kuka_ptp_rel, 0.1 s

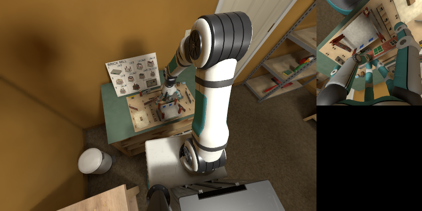R joints -4 23 124 1 29 -7, 499 33 192, 6 1 -100, 98 18 6, 3, tips 0 -8 147, 90 -29 145, 7 8 147, -6 8 148, -89 -29 145. Torso joints 830. Base. Camera 9 176 920, 50 -8 -86, -16 -99 0

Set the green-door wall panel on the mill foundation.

PTP_REL {A1 1.84, A2 -1.60, A3 2.52, A4 0.54, A5 -0.42, A6 -2.27}
GRIP(0.0)
